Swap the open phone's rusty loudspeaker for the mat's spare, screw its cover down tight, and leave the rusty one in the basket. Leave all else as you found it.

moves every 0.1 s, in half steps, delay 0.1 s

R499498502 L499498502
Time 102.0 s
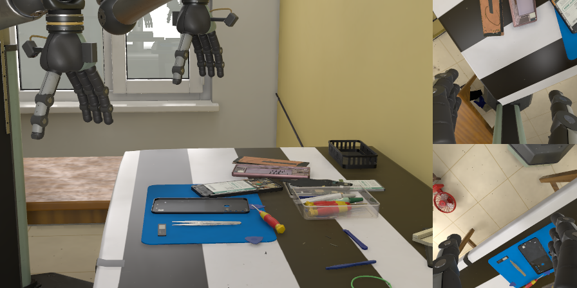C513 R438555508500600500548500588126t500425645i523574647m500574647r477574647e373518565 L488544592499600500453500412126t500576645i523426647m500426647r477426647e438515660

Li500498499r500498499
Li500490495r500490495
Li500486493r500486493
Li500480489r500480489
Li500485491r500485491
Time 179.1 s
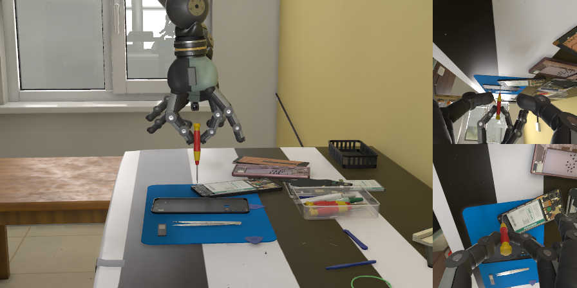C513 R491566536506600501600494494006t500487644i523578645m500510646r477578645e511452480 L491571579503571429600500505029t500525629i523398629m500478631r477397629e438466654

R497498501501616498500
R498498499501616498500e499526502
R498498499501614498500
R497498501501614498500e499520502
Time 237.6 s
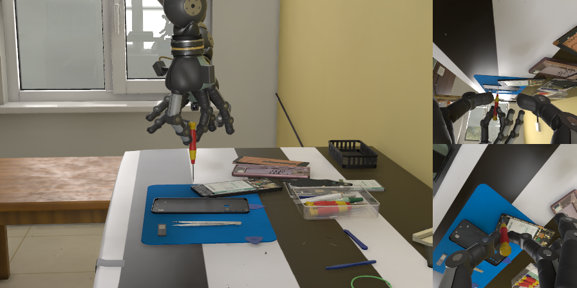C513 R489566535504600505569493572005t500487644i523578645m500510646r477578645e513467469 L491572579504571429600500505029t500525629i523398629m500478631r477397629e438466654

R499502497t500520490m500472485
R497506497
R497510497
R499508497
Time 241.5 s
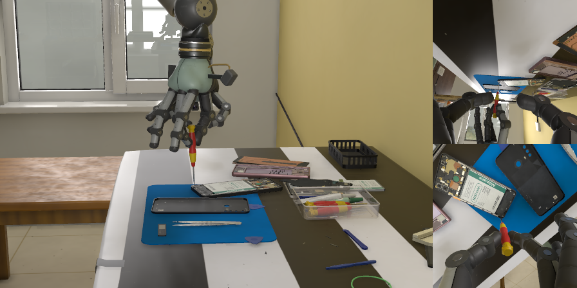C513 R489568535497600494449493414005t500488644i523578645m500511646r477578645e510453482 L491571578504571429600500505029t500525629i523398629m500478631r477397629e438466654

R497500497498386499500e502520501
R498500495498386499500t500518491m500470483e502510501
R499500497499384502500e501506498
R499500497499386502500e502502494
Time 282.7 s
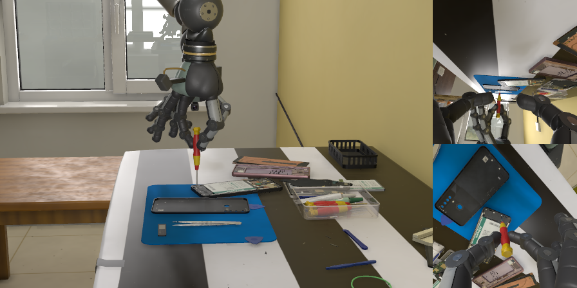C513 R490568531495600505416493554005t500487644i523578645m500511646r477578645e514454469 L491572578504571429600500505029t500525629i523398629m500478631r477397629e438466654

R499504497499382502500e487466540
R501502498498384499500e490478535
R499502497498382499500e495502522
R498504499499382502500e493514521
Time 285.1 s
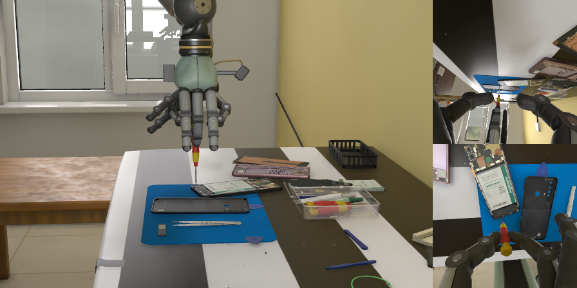C513 R490566531499600493501493400006t500487644i523578645m500510646r477578645e512460475 L491571579504571429600500505029t500525629i523398629m500478631r477397629e439465654

R499498497501616498500e504516480
R499500497502616501500e506510476
R501500498503616499500
R499500497501618498500e505522474
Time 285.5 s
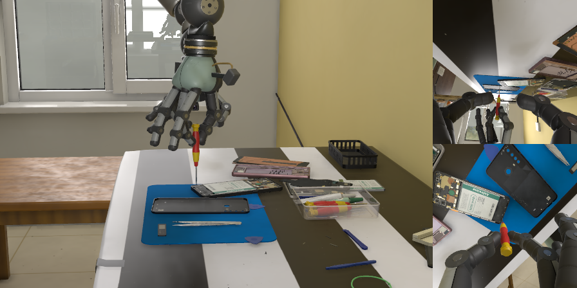C513 R491566531494600496424493435006t500487644i523578645m500510646r477578645e513462471 L491572578504571429600500505029t500525629i523398629m500478631r477397629e438466654

R497498497500618500500e504512476
R499498497500618500500e504504476
R499498497501618498500
R496500498503618499500
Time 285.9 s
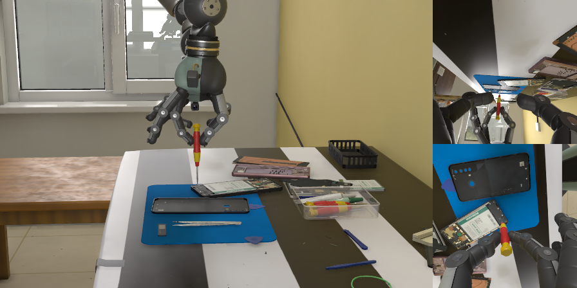C513 R491566531493600502402493518006t500487644i523578645m500510646r477578645e514465465 L491571578504571429600500505029t500525629i523398629m500478631r477397629e438466654

R497498497502614501500
R497498497500612500500e500510489
R496498498501612498500e501498498
R496498498501610498500e498504504
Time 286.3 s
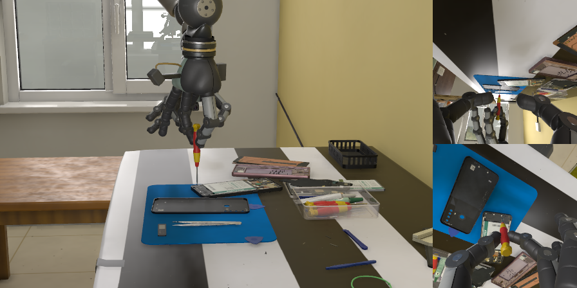C513 R491566530497600507449493586006t500487644i523578645m500510646r477578645e514470460 L491571578503571429600500505029t500525629i523398629m500478631r477397629e438466654

R496498498502612501500
R498498499502612501500e499496513
R499500497501614498500
R498498499501612498500e498488525
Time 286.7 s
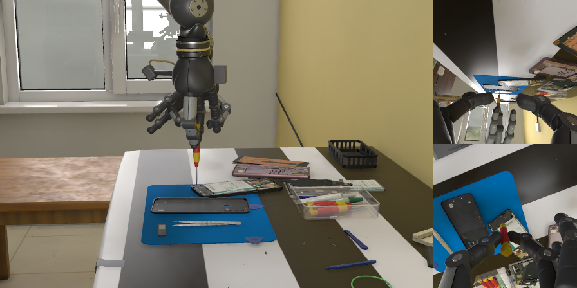C513 R491566531503600507530492595006t500487644i523578645m500510646r477578645e514471461 L491572578503571429600500505029t500525629i523398629m500478631r477397629e438466654

R496498498500582500500e499482522
R499498497500538500500
hold
hold
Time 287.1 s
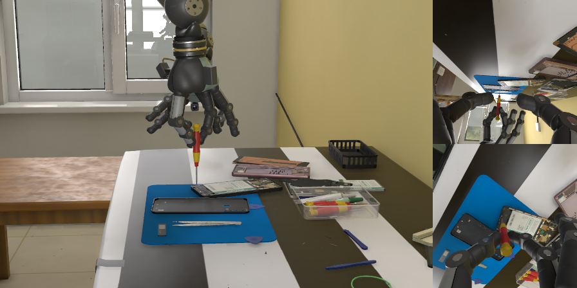C513 R490566531506600505571493570006t500487644i523578645m500510646r477578645e514469465 L491572579503571429600500505029t500525629i523398629m500478631r477397629e438466654

hold
R498502499e499494506
R498508499e499494506
R498510499e500492504
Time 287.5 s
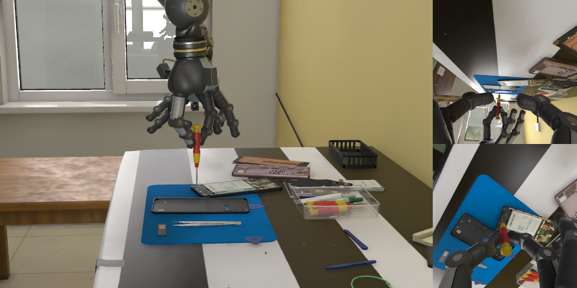C513 R491566531506600505571493570006t500487644i523578645m500510646r477578645e514468465 L491571578504571429600500505029t500525629i523398629m500478631r477397629e438466654

R499508497e500490504
R499504497e500492504
Re500496504
hold
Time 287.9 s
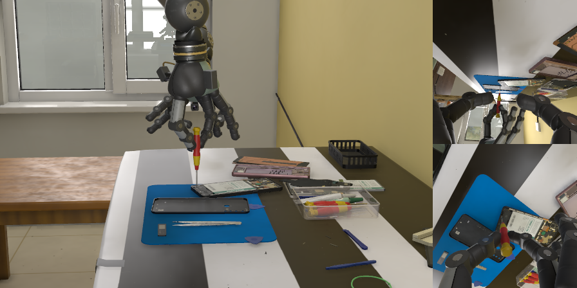C513 R490568531506600505571493570005t500487644i523578645m500510646r477578645e514466466 L491572578503571429600500505029t500525629i523398629m500478631r477397629e438466654

hold
R499502497500452500500
R499502497500402500500
R500504496500384500500e502474494
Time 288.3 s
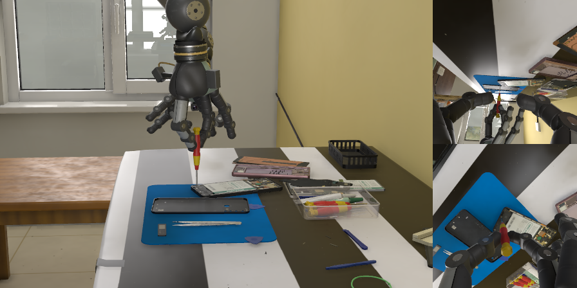C513 R491567531505600506552492585005t500487644i523578645m500510646r477578645e514465466 L491572578504571429600500505029t500525629i523398629m500478631r477397629e438466654

R501502498499382502500
R499502497497382501500e498468510
R498504499500382500500
R498502499500380500500e495466522
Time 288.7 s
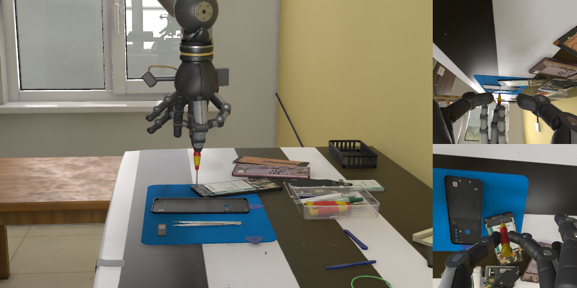C513 R491568531498600507457493590005t500487644i523578645m500510646r477578645e515457467 L491572578503571429600500505029t500525629i523398629m500478631r477397629e438467654

R499502497499382502500
R499504497499382502500e489466537
R498502499500382500500
R498502499500382500500
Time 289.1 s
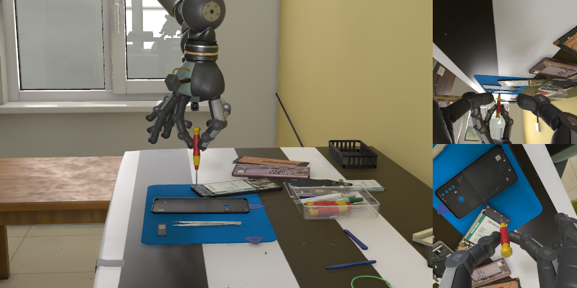C513 R490568531493600504407493536005t500487644i523578645m500510646r477578645e513450471 L491572578503571429600500505029t500525629i523398629m500478631r477397629e438466654

R498502499498382499500e493496527
R499502497498382499500e497514518
R497504497499382502500e499518513
R497502497499382502500e496522514
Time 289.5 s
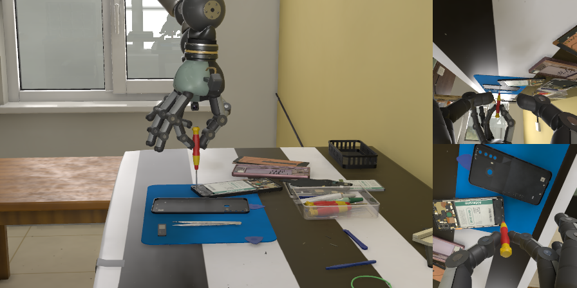C513 R490568531494600497413493451005t500487644i523578645m500510646r477578645e511448477 L491572578504571429600500505029t500525629i523398629m500478631r477397629e438466654

R496502498500380500500e496516514
R496502498500382500500e497514512
R496502498498382499500e496510515
R496504498498382499500e500526504
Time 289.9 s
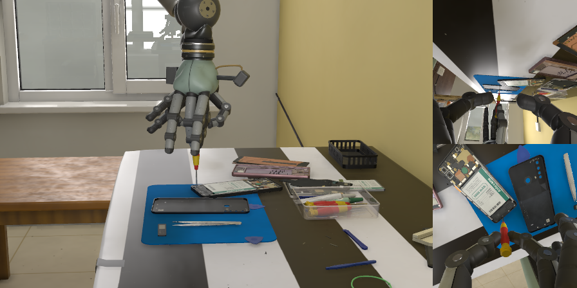C513 R490568531498600493482493402005t500487644i523578645m500510646r477578645e511450479 L491571579504571429600500505029t500525629i523398629m500478631r477397629e438466654

R497502497500380500500t500519490m500472484e502528496
R498502495499380502500e502518494
R498504495499380502500e502506496
R499502497500382500500e504504491
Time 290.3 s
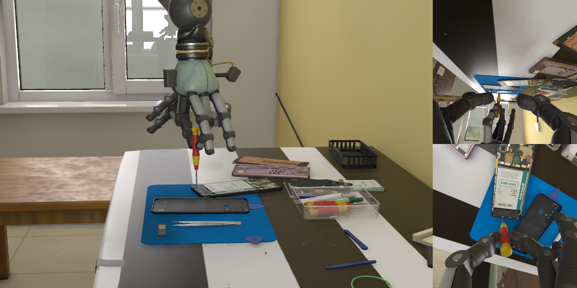C513 R490568531504600494565493424005t500487644i523578645m500511646r477578645e511454479 L491571578504571429600500505029t500525629i523398629m500478631r477397629e438466654

R499502497500390500500e504500491
R497498497500430500500 Le500504500
R497492497500482500500
R498490499500544500500
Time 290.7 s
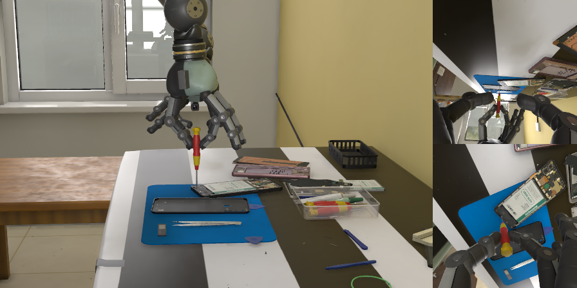C513 R490567530507600498597493476005t500488644i523578645m500511646r477578645e512453478 L491572578503571429600500505029t500525629i523398629m500478631r477397629e439465654

R497490501500592500500
R496494498501612498500e503522499
R498498499501616498500
R498498499503618499500
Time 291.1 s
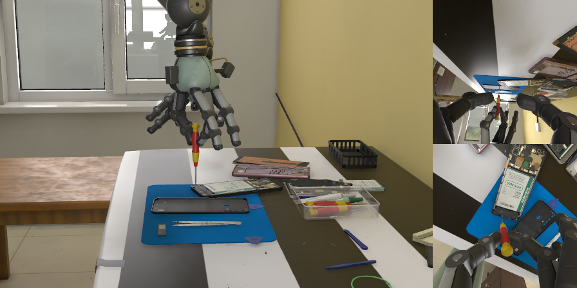C513 R490566531504600494562492422005t500488644i523578645m500511646r477578645e512456477 L491572578504571429600500505029t500525629i523398629m500478631r477397629e438466654

R499500497501616498500e502514490
R501498498500616500500e502502496
R499498502500616500500
R498500499501618498500e504506480
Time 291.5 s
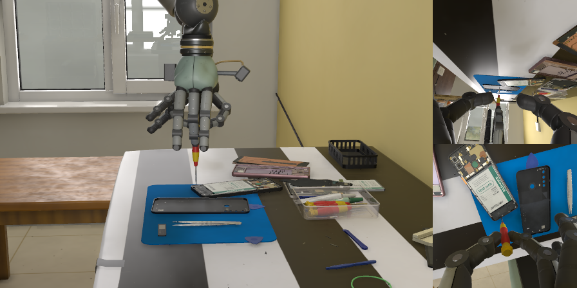C513 R490566531497600493469492405005t500488644i523578645m500511646r477578645e513462474 L491572578504571429600500505029t500525629i523398629m500478631r477397629e438466654

R499498497501616498500
R499498497501616498500e505518474
R499498497503616499500e505502478
R499498497503616499500
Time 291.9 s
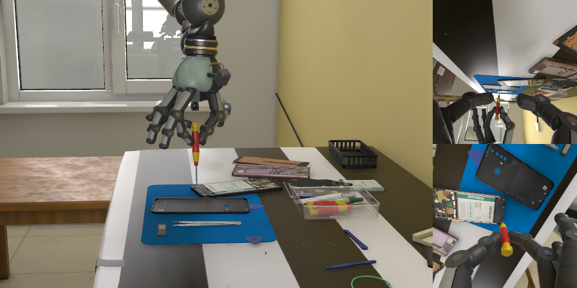C513 R490566531493600497411493454005t500488644i523578645m500511646r477578645e514463470 L491571578504571429600500505029t500525629i523398629m500478631r477397629e438466654

R499498497500616500500
R497500497500616500500
R499500497501618498500e502508479
R499498497503618499500e502498486
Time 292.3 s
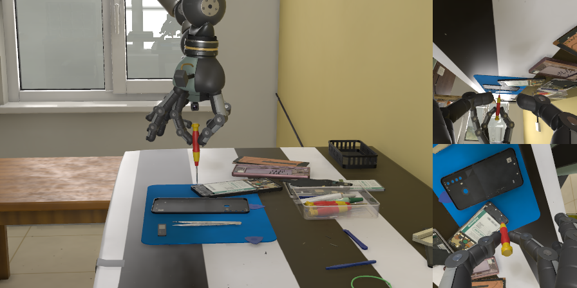C513 R490566531494600503408493539005t500488644i523578645m500511646r477578645e514468463 L491571578504571429600500505029t500525629i523398629m500478631r477397629e438466654

R498498499503614499500
R496500498502614501500
R497498497500612500500e498512499
R497498497500612500500e500492511
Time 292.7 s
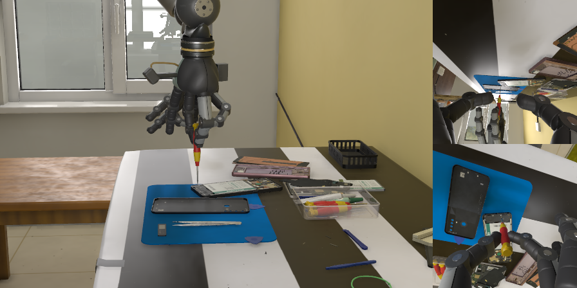C513 R491566531498600508470492595005t500488644i523578645m500511646r477578645e514471460 L491572578503571429600500505029t500525629i523398629m500478631r477397629e438466654

R499498497501610498500
R496498498501612498500e499496517
R496498498503610499500e498494521
R499498497500578500500
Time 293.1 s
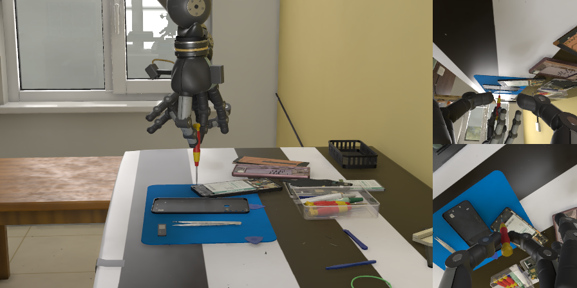C513 R491566531505600506550492586005t500488644i523578645m500511646r477578645e514470463 L491572578503571429600500505029t500525629i523398629m500478631r477397629e438466654

R497498497500534500500
hold
hold
R500504500500500500500e500494504
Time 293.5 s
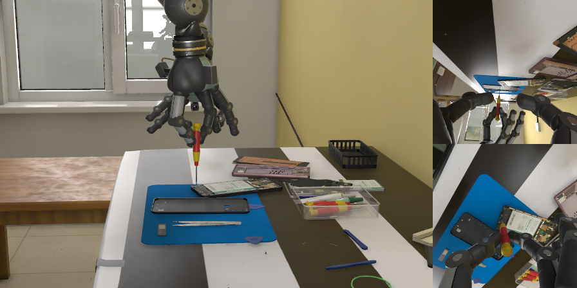C513 R490565530506600505570492571005t500488644i523578645m500511646r477578645e514471464 L491572578503571429600500505029t500525629i523398629m500478631r477397629e438466654

R499510502e501490507
R499510502e501488509
R498508499e501488509
R499504497e501492503
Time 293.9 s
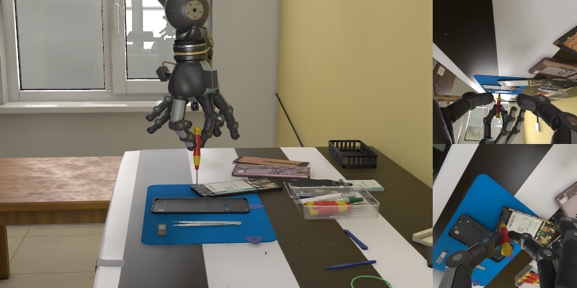C513 R491567531506600505570492571005t500488644i523578645m500511646r477578645e514469466 L491571578504571429600500505029t500525629i523398629m500478631r477397629e438466654

Re501500498
hold
hold
R498504499500452500500
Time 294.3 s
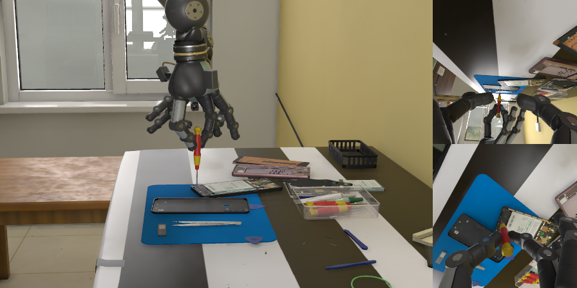C513 R491568531506600505570492571005t500488643i523578645m500511646r477578645e514468466 L491571578504571429600500505029t500525629i523398629m500478631r477397629e438466654

R498504499500402500500e503474497
R499502497499384502500
R498502495499382502500
R498504495500382500500e499472506 Le503502499
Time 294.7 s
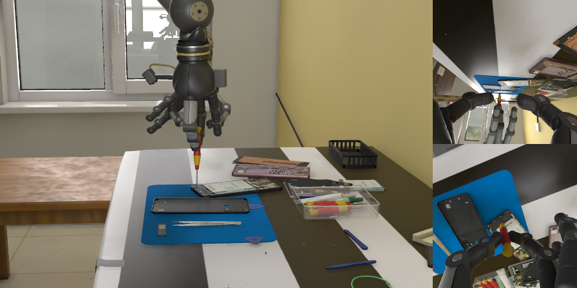C513 R491568531501600508499492600005t500488643i523578645m500511646r477578645e515462465 L491572578504571429600500505029t500525629i523398629m500478631r477397629e438466654

R499502497500380500500
R499502497497380501500
R499504497497382501500e494466530
R499502497500382500500
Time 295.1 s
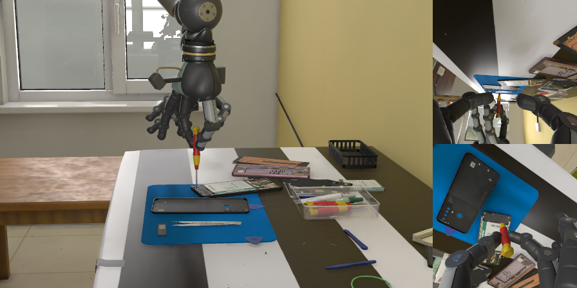C513 R490568531495600506430493571005t500488643i523578645m500511646r477578645e514456467 L491572578504571429600500505029t500525629i523398629m500478631r477397629e438466654

R499502497500382500500
R499504497500382500500
R499504497498382499500e490486533
R497502497498382499500e494502524
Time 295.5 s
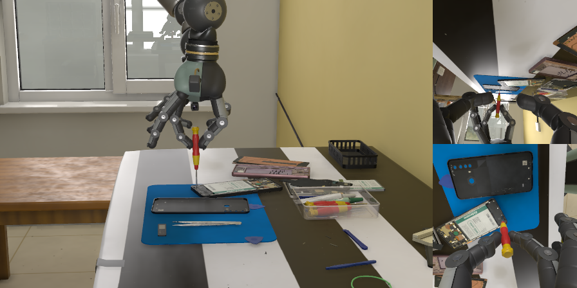C513 R490568531493600500402493480005t500488643i523578645m500511646r477578645e512448476 L491571578504571429600500505029t500525629i523398629m500478631r477397629e438466654

R496502498497380501500e497512518
R499504497499382502500e495516517
R499502497500382500500e497514512
R499502497500382500500e497512512
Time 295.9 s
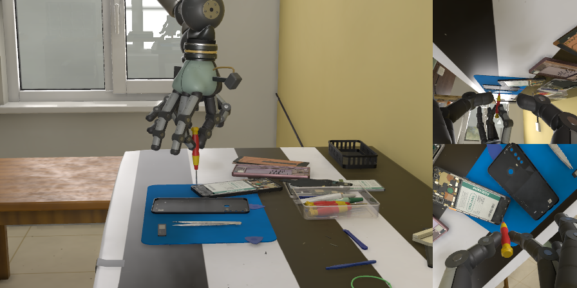C513 R490568531495600494444492418005t500488643i523578645m500511646r477578645e511449478 L491572578504571429600500505029t500525629i523398629m500478631r477397629e438466654

R496504498500382500500e499522506
R496502498500382500500e503526499
R496502498500382500500t500518492m500470484e501528498
R496504498500380500500e499514502
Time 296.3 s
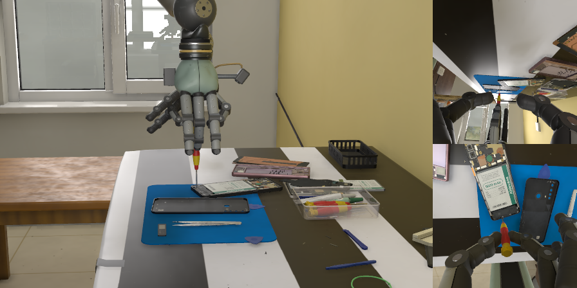C513 R490567531501600493528493404005t500488643i523578645m500511646r477578645e511453479 L491571578504571429600500505029t500525629i523398629m500478631r477397629e438466654

R497502497500382500500e502506496
R499504497500382500500
R499504497500390500500
R497498497500430500500
